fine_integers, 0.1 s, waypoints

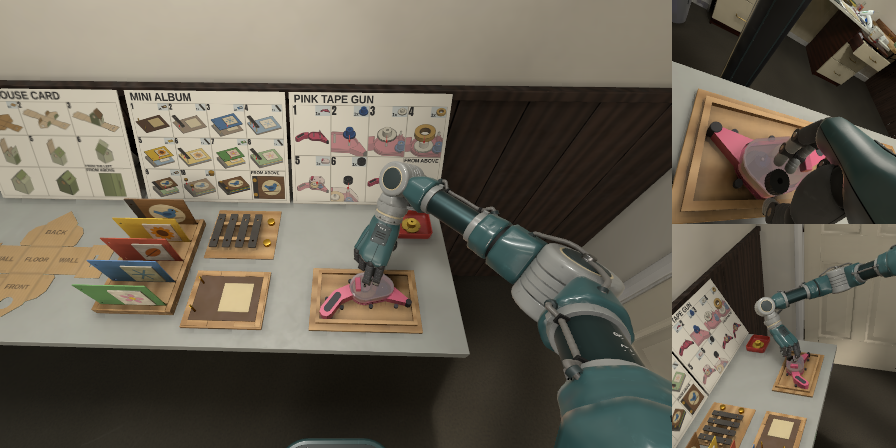R 483 -98 52, 0 1 -100, -88 47 0, 34, tips 16 22 124, 23 71 126, 6 71 125, -10 40 66, -21 39 60. Base. Head 0 52. Camera 130 -3 684, 61 0 -79, 0 -100 0
48333,-9810,5217,-16188,26867,102,3431,1552,2175,12422,2321,7118,12559,616,7094,12473,-982,4002,6604,-2137,3866,5978,0,0,0,3,9064

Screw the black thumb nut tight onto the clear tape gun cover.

48282,-9806,5405,-17887,25825,14,3445,1556,2168,12423,2321,7112,12561,617,7112,12479,-987,4093,6587,-2115,3862,5983,66,11,-10,-142,9047
